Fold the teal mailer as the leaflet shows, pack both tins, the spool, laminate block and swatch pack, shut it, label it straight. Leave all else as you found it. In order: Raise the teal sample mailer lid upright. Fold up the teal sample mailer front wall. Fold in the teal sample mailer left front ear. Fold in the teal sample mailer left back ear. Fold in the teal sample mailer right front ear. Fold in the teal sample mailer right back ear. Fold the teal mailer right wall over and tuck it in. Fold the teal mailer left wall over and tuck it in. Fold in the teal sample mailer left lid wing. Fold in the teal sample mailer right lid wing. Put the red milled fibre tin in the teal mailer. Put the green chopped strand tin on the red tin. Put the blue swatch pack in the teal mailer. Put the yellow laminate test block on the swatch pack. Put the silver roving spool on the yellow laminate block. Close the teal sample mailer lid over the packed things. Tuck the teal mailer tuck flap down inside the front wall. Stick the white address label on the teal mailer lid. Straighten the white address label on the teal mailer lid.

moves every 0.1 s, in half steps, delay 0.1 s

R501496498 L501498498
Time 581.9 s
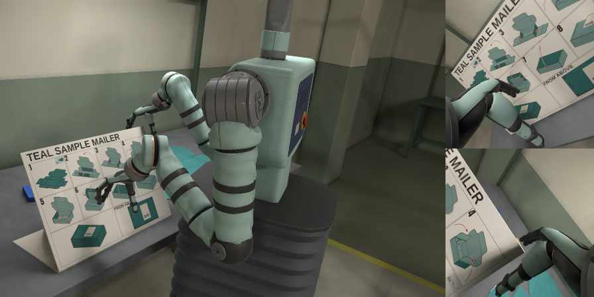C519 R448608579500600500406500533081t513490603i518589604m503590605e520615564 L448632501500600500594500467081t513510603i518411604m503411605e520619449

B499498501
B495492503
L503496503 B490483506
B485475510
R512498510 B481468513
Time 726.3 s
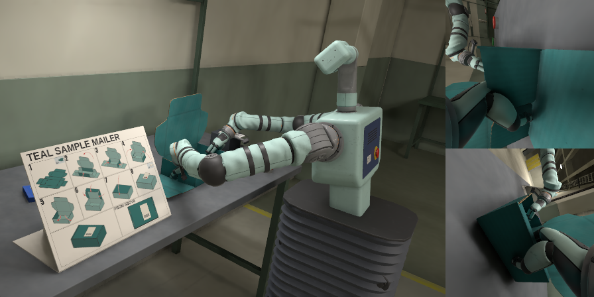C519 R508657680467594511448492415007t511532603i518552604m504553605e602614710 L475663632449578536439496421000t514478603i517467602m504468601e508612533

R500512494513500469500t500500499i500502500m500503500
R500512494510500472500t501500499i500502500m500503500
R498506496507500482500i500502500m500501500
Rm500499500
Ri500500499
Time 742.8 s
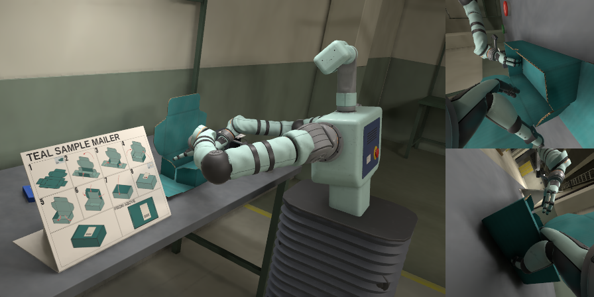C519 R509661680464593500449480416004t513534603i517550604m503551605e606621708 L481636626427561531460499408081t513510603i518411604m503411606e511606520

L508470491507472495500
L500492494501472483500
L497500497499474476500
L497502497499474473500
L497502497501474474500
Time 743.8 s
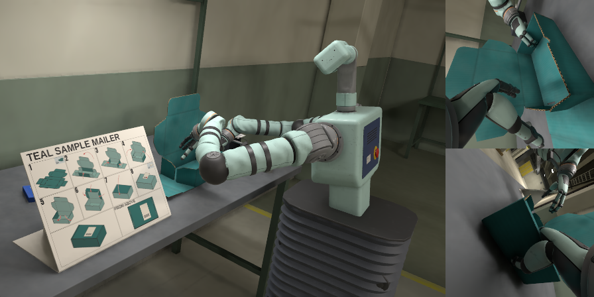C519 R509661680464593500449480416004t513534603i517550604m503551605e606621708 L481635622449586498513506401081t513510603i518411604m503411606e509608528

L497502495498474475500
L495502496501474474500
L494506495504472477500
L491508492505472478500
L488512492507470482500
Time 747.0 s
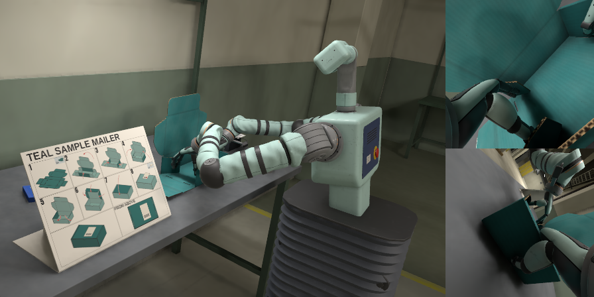C519 R509661680464593500449480416004t513534603i517550604m503551605e606621708 L486656634499600499587500450081t512510603i517412605m503411606e510622548

L520504496
L506502500i501498499
L485500511
L471498522t501503499
L468498528t500503499i501496499
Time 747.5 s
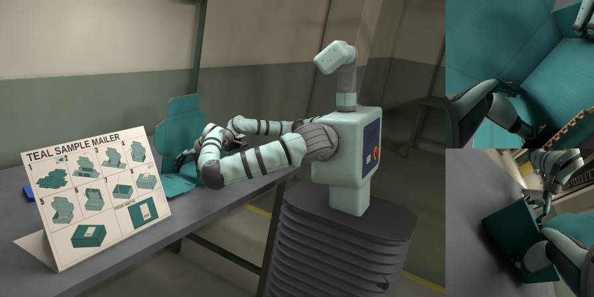C519 R509661680464593500449480416004t513534603i517550604m503551606e606621708 L485657636500600499587500450081t514510603i518414605m503411606e510622550

L476498532i501495498
L486498520i500497499m500499499
L499494504i499500500m501498499
L506482487t500499500
L512468473m501497500
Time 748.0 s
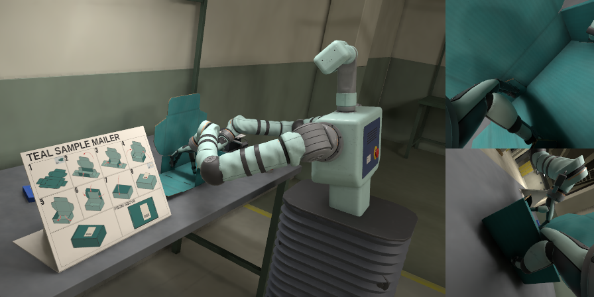C519 R509661680464593500449480416004t513534603i517550604m503551605e606621709 L482656639499600499587500450081t513512603i518410604m504411605e510621553

L509454474m500497499
L500446482t501501500m500499500
L496442486t501501499
L496446486t500501499m500501500
L498466490t499500500
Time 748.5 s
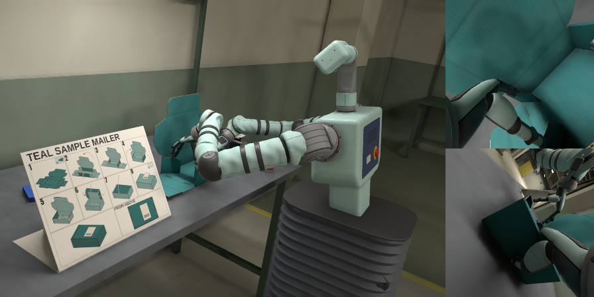C519 R509661680464593500449480416004t513534603i517550604m503551605e606621709 L483642633499600499587501450081t514511603i517411604m504409605e507615549

hold
hold
hold
hold
hold
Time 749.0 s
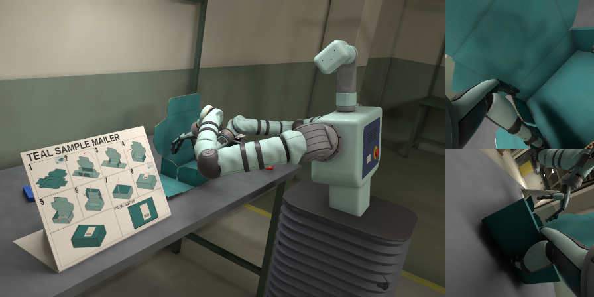C519 R509661680464593500449480416004t513534603i517550604m503551605e606621709 L483641633499600499587500450081t513511603i517411604m504410605e507614549

L500498500
hold
R510518503 L505492494503508503500t500491501i500505501m500506500
R522516511 L513482482508522509500
R537514515 L519474471511530515500t500493501i500505501m500506501
R547514522 L522470471513532516500t500496501m500502501
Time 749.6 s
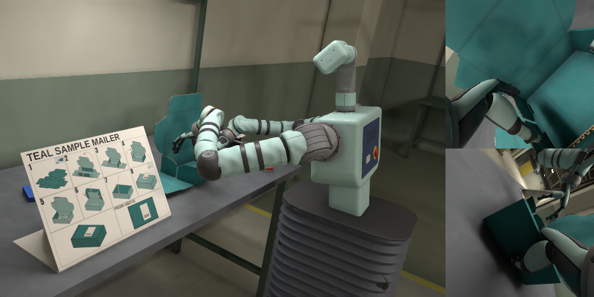C519 R511661682464593500449480416004t514534603i517551604m503551605e610621711 L484638630495600503581506441075t513503604i517416605m504415605e508614540

R552514526 L522476468514532514500t500490501i500507501m500504500
R553514527 L521484463515530513500t500499500i500501500m499500500
R547512525 L519490459517530511500t500494501i500503501m500502500
R542512522i500484494m501493497 L519494456518530510500t500505499i500499499m500501500
R530514515 L510496451518530510500
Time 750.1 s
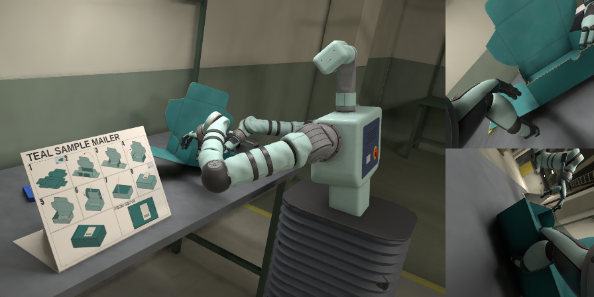C519 R523661688462592501450480416002t517536602i517554604m503548604e623621716 L490633620485597521558526423066t513497605i517420606m503418605e514613518

R516516509 L494496442519530511500t500505499
Rt498518491m501495498 L482496438519532511500
Rt499518491i501485495m501494497 L481496436518532510500
L483494452515522507500
L488494477509508505500
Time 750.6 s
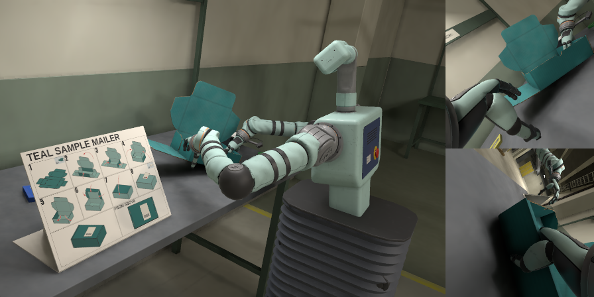C519 R525661689461592501450480416002t517536602i517554605m503549604e624621716 L487632605484589542530545416070t513502604i517419605m504419605e525600497

L495498496
hold
hold
hold
hold
L505498504
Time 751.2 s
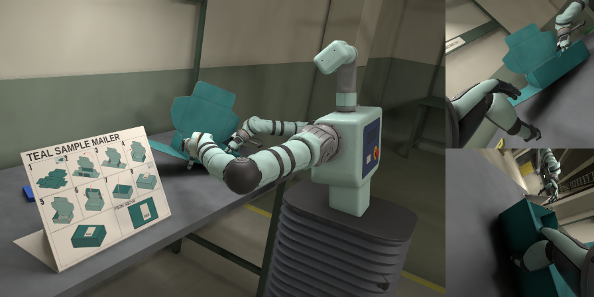C519 R525661689461592501450480416002t517537602i517554605m503549604e624621716 L486632603484588544528547416070t513502604i517419605m504419605e525599497

hold
hold
hold
R504516501506500490500
R501514498514500480500
R501514498517498477500
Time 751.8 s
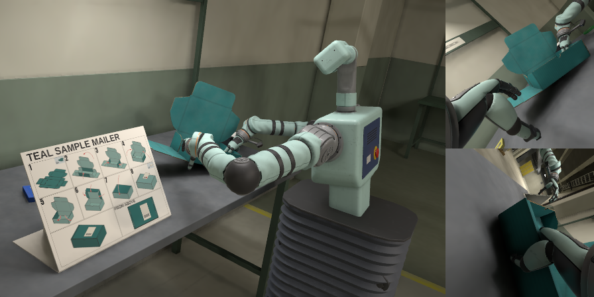C519 R525661689465594504448484416002t517537602i517554605m503549604e622618716 L486632603484588544528547416070t513502604i517419605m504419605e525599497

R500514500517498477500
R502514501515498479500
R503514503513500482500
R506516502509500489500
hold
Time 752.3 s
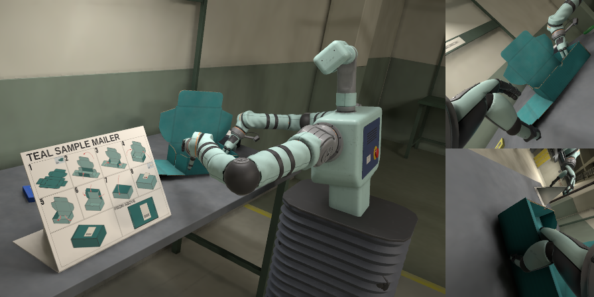C519 R525661688482597515447503415002t517536602i518554605m504548604e614613716 L486632603484588544528547416070t513502604i517419605m504419605e525599497

R506516505503498497500
hold
hold
R507512504503496500500
R507508504501492498500
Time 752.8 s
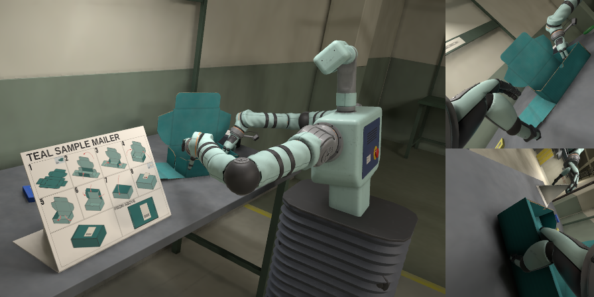C519 R525661688483597515448504415002t517536602i518554605m504548604e613612716 L486632603484588544528547416070t513502604i517419605m504419605e525599497

R508508506501486498500
R508508506503478500500
R508508506502474501500
R506508505500472500500
R506508505501472498500
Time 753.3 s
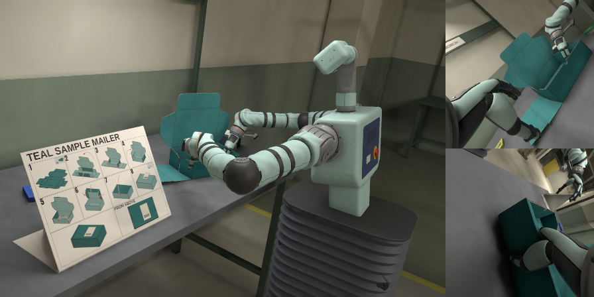C519 R525661689480597512463504407002t518536603i518553605m504547604e612613715 L486632604484588544528547416070t513502604i517419605m504419605e526599497

R506508505503472500500
R508508506502472501500
R506508505500474500500t496519490m500498499
R505508504500484500500
hold
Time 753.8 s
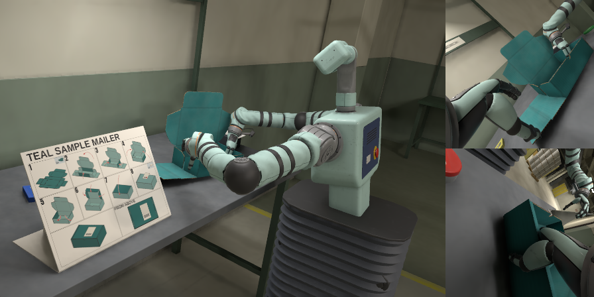C519 R526660690478597508486505401001t521535603i518553604m504545603e608612714 L486632604484588544528547416070t513502604i517419605m504419605e526599497

hold
Rt494520490m500499500 L519500537487500494500
L533502573472498490500
L535502585468496488500
Rt493519490 L538502585468496488500
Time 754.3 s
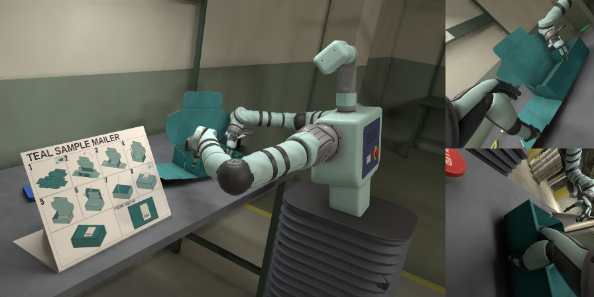C519 R526660690478597508486505401001t521535603i518553604m504545603e608612714 L491633613488594532531534411070t513502604i517419605m504419605e516605510

L539504583468496491500
L538510579471498491500
L542534562481498494500
L544558540
Rt492519490 L533566517
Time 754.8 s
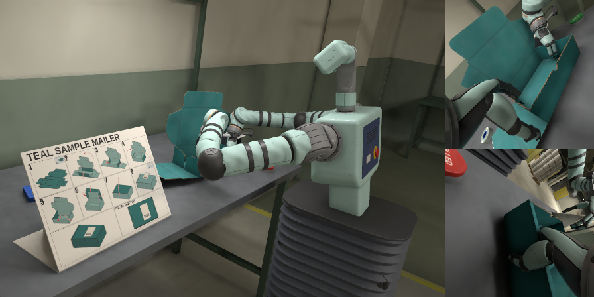C519 R526660690478597508486505401001t520536603i518553605m504545603e608612714 L502640632495599509536510407070t513502604i517419605m504419605e508611534

L518560497
L514544486
L518526481
L528512482500494500500
Rt491519489m500500501 L539502485500486500500
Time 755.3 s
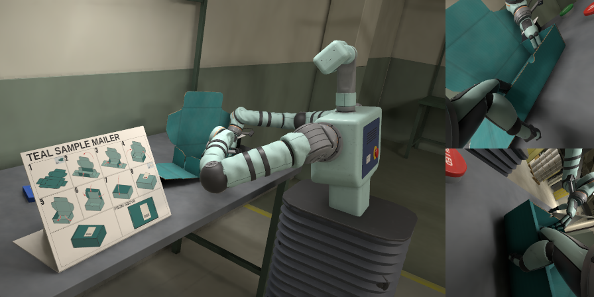C519 R526660690478597508486505401001t520535603i518553604m504545603e608612714 L507653631495599509536510407070t513502604i517419605m504419605e511618531

L547498488500480500500
L552498489500476500500
Rt493520490m500498499 L551498493500476500500
L546498495500480500500
Rm500496498 L534498497500486500500
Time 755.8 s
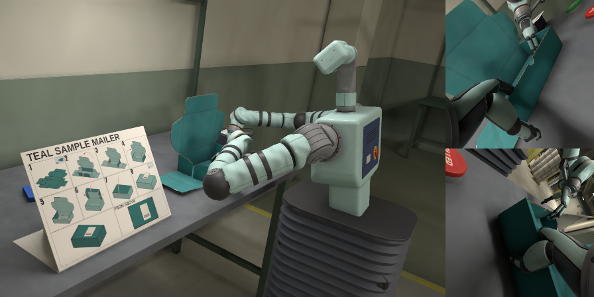C519 R526661690478597507486504401002t517535602i518553605m503548605e608612714 L520653628493599509554511417070t513502604i517419605m504419605e514625534

L521498500498492499500
L511498499498496499500
R502508501503498500500 Li501501501
hold
hold
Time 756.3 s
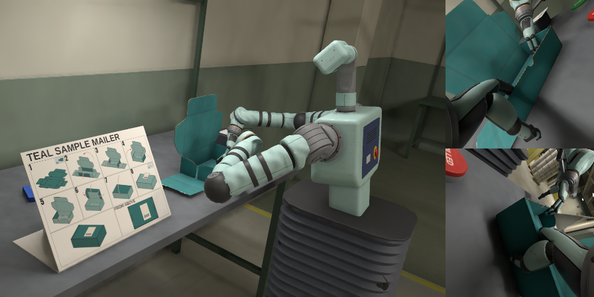C519 R526661690478597507487504401002t517536602i518553605m503548605e608612714 L524653627493599508559511420071t513502604i517418605m504419605e514627536

L484460497505500504500i501503500
R503510503 L465424491509500508500
L452422473512504510500i500501500
Rt495519490m501494497 L445440453518506513500i499499500
L439464435522512514500
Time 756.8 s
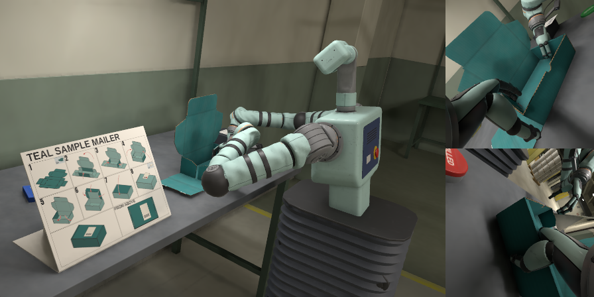C519 R526661690478597507487504401002t516536602i518554605m503548605e608612713 L515639623488598516557520420070t513502604i518420605m504419605e513616525

L438482421522518514500
L438490416524518515500
L440494420525518516500e572430391
R503512503499500502500 L446504433527518515500e565460424
R505512504496500505500 L453518447530514515500e553494450
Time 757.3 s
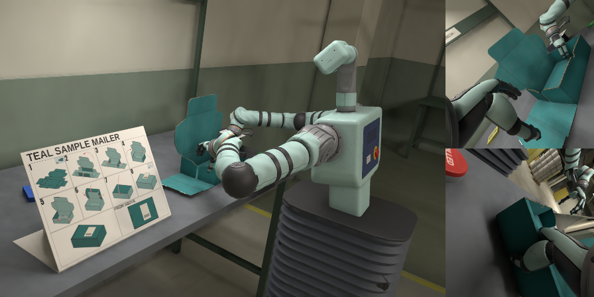C519 R526661690478597507487504401002t517536602i518553605m504548605e608613713 L499635603480589540539545420070t513502604i517420605m504419605e530600493

R505510504493498505500 L455526451532512514500e543516468
R503512505493498505500 L458532454531512513500
R505512504493500505500 L469556471519506508500
R505512504495500506500 L482576490507502504500
R503512505496498505500 L492552501
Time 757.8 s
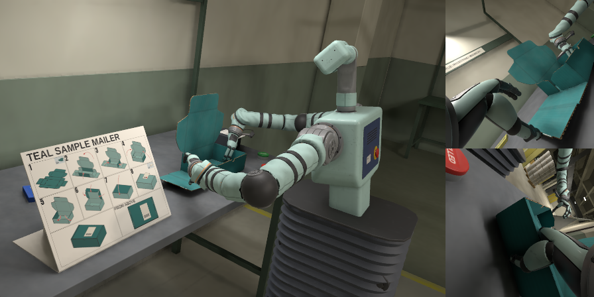C519 R526661690474597500486497401003t516535603i518553604m504548604e610615714 L488646593476575562526567430070t513502604i517420605m504419605e536608489

L500516500500500500500
L503498500500500500500
L502498501
L500500506497498500500
L499514523493488496500
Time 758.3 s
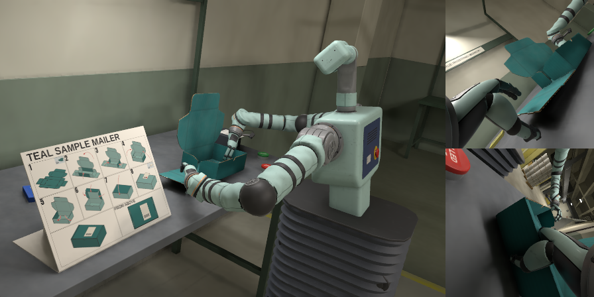C519 R526661690473596499487495401002t517535603i518553605m504548604e610615713 L487650593476574563526567430070t513502604i517420605m504419605e536610490

L497528544488478495500
L499522560488482495500
L502510562
R502510501507498498500t496519490 L503502542496496499500
R501510498511498496500
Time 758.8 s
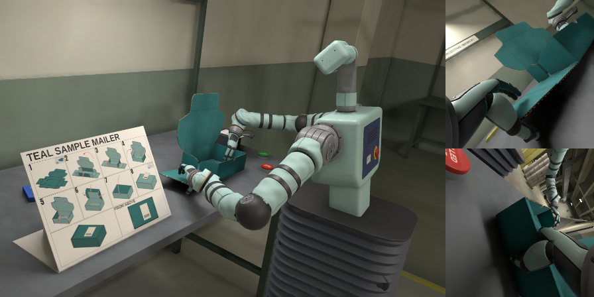C519 R526661691474597500486496401003t517534603i518552604m504547604e610614714 L486656605472579554536561429071t511503604i517420605m504419605e535625499

R501510496511498496500i499489496m500497498 Lt503498501
R501510496511498496500
R501510496507498498500
Rt497521489 Lt504496501
hold
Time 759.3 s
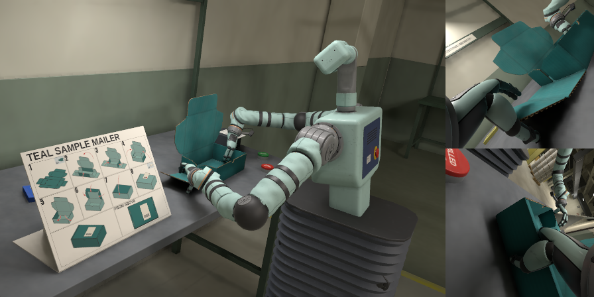C519 R526661691478597507487504401003t517534603i517552604m503547604e608613713 L487655606472580553536560429072t511504604i517420605m504419605e535625499

Lt505495502
hold
Le512524508
Lt504495501e524542512
R500510497503500500500 Le531552516
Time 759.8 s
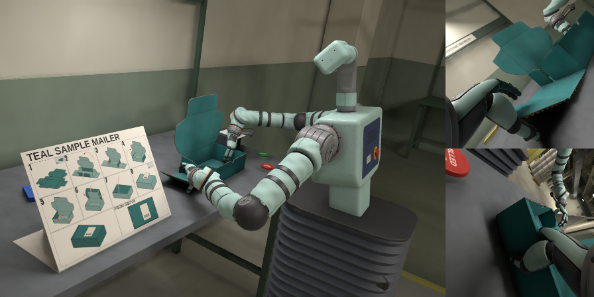C519 R526661691478597507487504401003t517534603i517552604m503547604e608613713 L487655606472580553536560429071t513503605i517420605m504419605e537628500

Le539560522
Le545570530
Le553578542
L500502503502498501500e552572547
Rt499520490i500487495m500495497 Lt502498500e532544533
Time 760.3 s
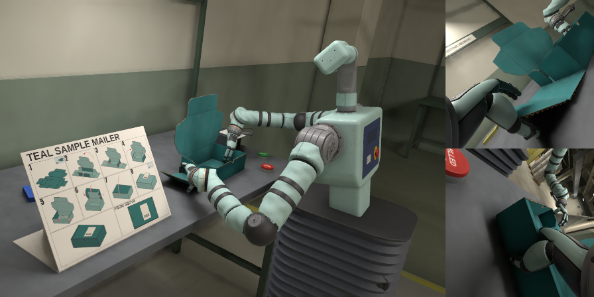C519 R526661691479597507487504401002t517534603i517552604m503547604e608613713 L487655606472580553536560429069t513501605i517420605m504419605e548644507

Lt502499500
hold
R503510497
Rt498518491i499488495m501496498 Lt502499500
R503502497t499509497i499495498m500498499 L502496504507508504500
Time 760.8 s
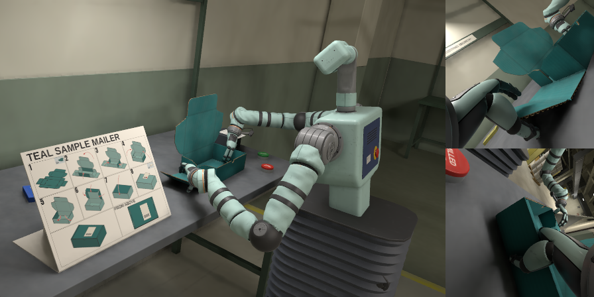C519 R526661691478597507487504401002t517534603i518552604m503547603e608613713 L487655606472580553536560429069t513501605i517420605m504419605e549646508

R503492497t500499500i500501500m500501500 L502492504516522506500e461450469
R501490496 L494492500519526508500e473472488
R501492496t500500499i501502500m500502500 L491490498520526507500e506524526
R504488498t499500499i500503500m500503500 L498488499516520506500e517538535
R503476500t499498499i500504500m500504500 L503492500509508505500t500499500e507520519
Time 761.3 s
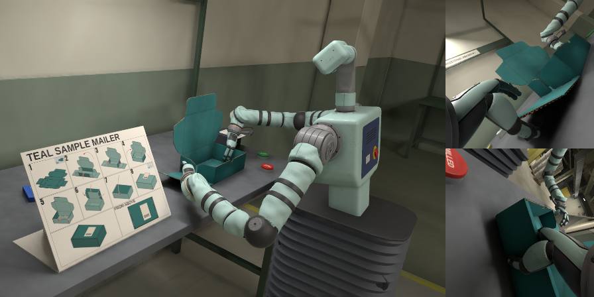C519 R526659690478597508487505401009t518530603i518554604m503549603e608611714 L486653607482569570517572433069t515501604i517420605m504419605e547644508

R504454498t497488501i500510501m500512501 Lt499500500e500506506
R507434498t495479501i500515501m500514502
R510418498t495475501i500519501m500519502
R511410496t497479500i500519500m500517501e500448513 Lt499501500
R508434494497510500500t499486500i500514500m500517500
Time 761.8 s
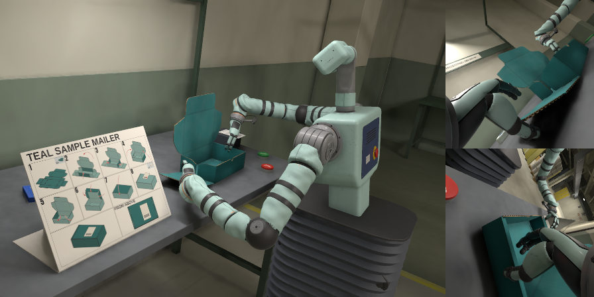C519 R528641690478597508487506401055t513505605i518576606m503570606e609601718 L486653607481568571516573434069t514501604i517420605m504419605e547645509

R501474490494526500500i500506500
R498498487493534499500i499500500 Lt499500501
R499504486493536499500i500498500 Lt499500500
R500504487492536501500
R500502487493536502500 Lt500499500
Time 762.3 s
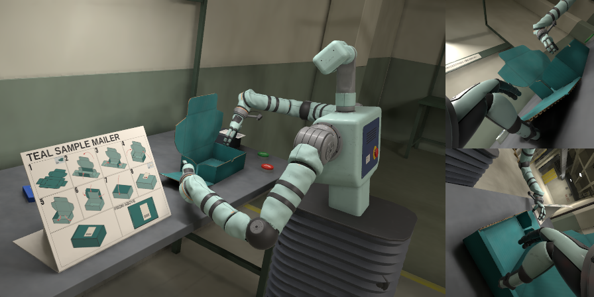C519 R527638687481598509458500409070t513498605i518581606m503580605e614600720 L486653607481568571516573434070t512502605i517420605m504419605e547645509

R499502486493538502500
R500502484493538502500
R499502486493536499500
R499502486493536499500
R499502486493536502500
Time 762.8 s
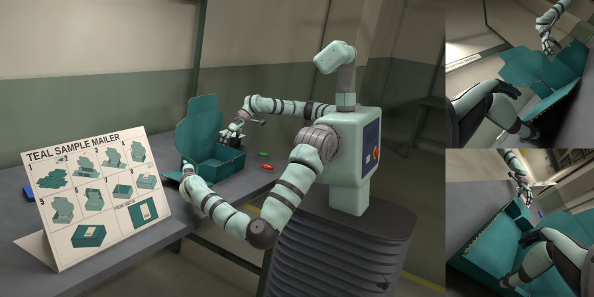C519 R526640683484598509429495430070t513498605i518581606m503580605e617600721 L486653607481568571516573434070t512502605i517420605m504419605e547645509

R500502487493536502500
R500504487493536499500
R499504486493536499500
R493510486490534497500
R488518487487532491500
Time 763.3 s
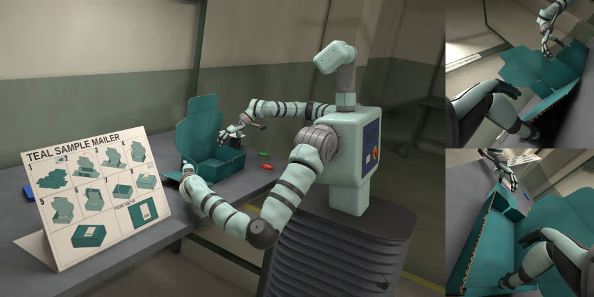C519 R525642679488599506409492459070t513498605i518581606m503580605e616601721 L486653607481568571516573434070t512502605i517420605m504419605e547645509

R485522487485532490500
R485522487485532490500 Lt501500499
R485524487485532490500
R485526490485532490500
R488544492487528494500
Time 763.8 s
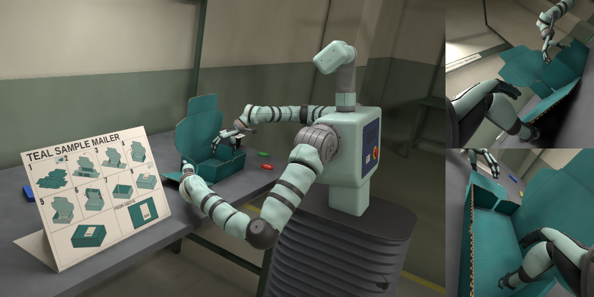C519 R521649675499600494401498489070t513498605i518581606m503580605e609605717 L486653607481568571516573434070t513502604i517420605m504419605e547645509

R493568496491526498500 Lt500500501
R498564499496518499500
R501542498
R503524500
R503516500 Lt500499500
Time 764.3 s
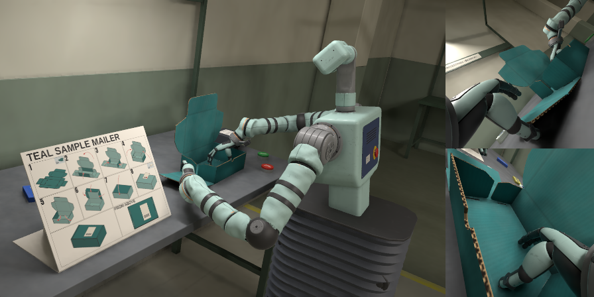C519 R519662675499599489400499502070t513498605i518581606m503581604e609614714 L486653607481568571516573434071t513503605i517420605m504419605e547645509

R503518500
R502522501
Rt500501500
R504522501m501501502
hold
Rt500503501
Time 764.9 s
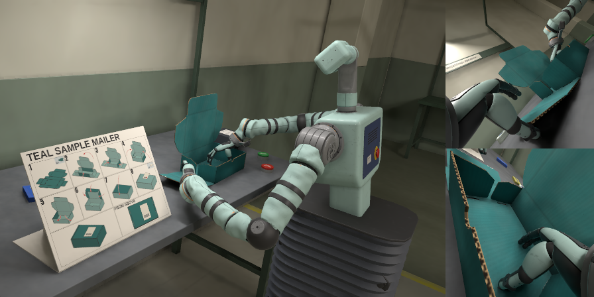C519 R519663675498599490400498503071t513496604i518581606m503580604e609614713 L486653607481568571516573434070t513502605i517420605m504419605e547645509

Rm501502503
Rt500504501
L499496502
Rm500503503
hold
Rt500504500
R504524501
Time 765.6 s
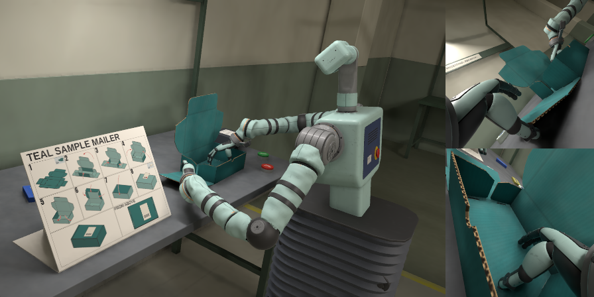C519 R519662675497599490400497503071t513497604i518581606m504580605e609614713 L486653607481568571516573434070t513502605i517420605m504419605e547645509

Rt500505500
Rm500504502 L498496506t499500500
Rt499505501 L500488516
L500478521
Rt499505501 L497468519498502499500t500499500
L497454519494506498500t501499500
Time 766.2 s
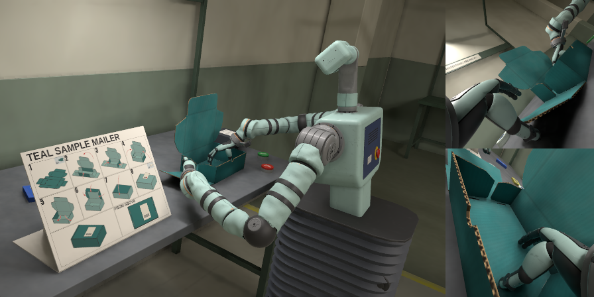C519 R519662675497599490400497503071t513497604i518581606m503580605e609614713 L486649610482568571516573434071t512503604i517420605m504419605e543642509

Rt499505501 L507436535487510497500
Rt499506501 L518424552481514497500t501499500
Rm501504501 L528428569475516495500t501498500
L530440573473516495500
L526460562479516498500
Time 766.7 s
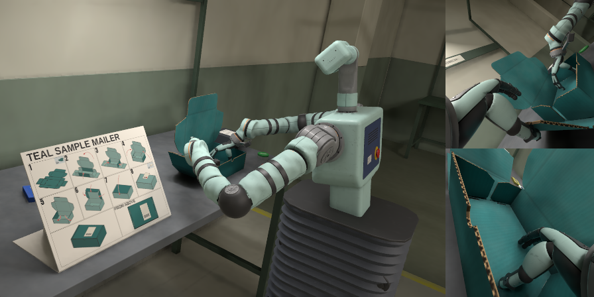C519 R519662675497599490400497503070t513497604i518581606m504580605e609614713 L492632624493581558509559420070t513502604i517420605m504419605e520619512

L524476549483516499500
Rm500505502 L524482546486516498500
Rt499506501 L525486550487518500500t501498501
L530488560487522500500
L535492567487524500500
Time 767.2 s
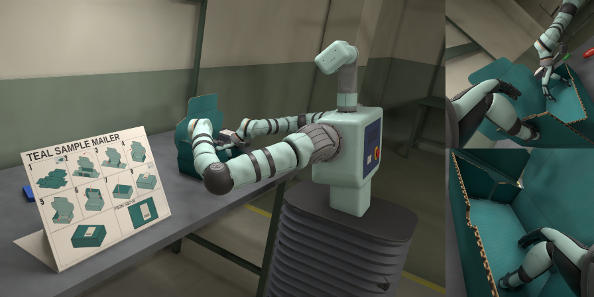C519 R519662675497599490400497503070t513498605i518581606m504581605e609614713 L500628638502588547494547412071t513503604i517420605m504419605e511614528

Rt499506501 L532496561492518501500
Rm500505501 L524500549494510500500
L512500526t500498501
Rt499505500m500504501
Ri500498500m500500501 Lt500496501
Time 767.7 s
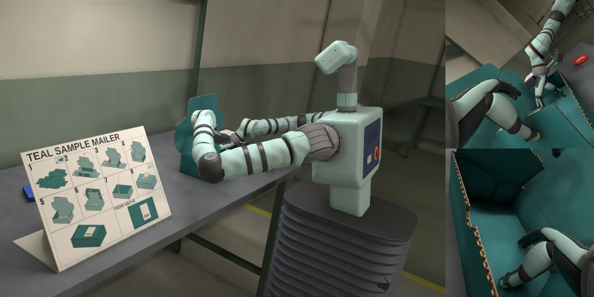C519 R519662675497599490400498503070t513498605i518581606m504581605e609614713 L505628647506591542486542410072t513504605i517420605m504419605e508613539

Rt500508501i499495501m500497501
Rm500497500 L495498496503498500500t500501500i500503500m500504500
Rt500507501i500498500m500498501 L488492477506494500500i500509500m500509500
Rt500506501i500501500m500499501 L480488459510490498500i500511500m500512500
Rt500505500i500502499 L473486451513488498500t500495501i500501500m500499500
